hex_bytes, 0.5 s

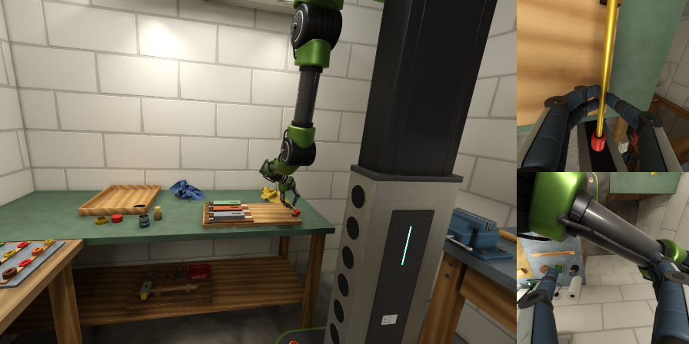R 685 -307 1000, 5 100 9, -28 -7 96, 126, tips 0 -75 146, 12 74 147, -12 74 147. L 200 441 1146, 30 95 7, 93 -31 19, 4, tips 0 11 144, 12 -11 146, -12 -10 146. Base. Camera 1282, 1 23 97, 100 -6 0

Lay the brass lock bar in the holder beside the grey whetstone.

8047FC7FE8008008000008008008008008008008008008004FE3AD604A587F180BFFF800800800800800800800800800800800800
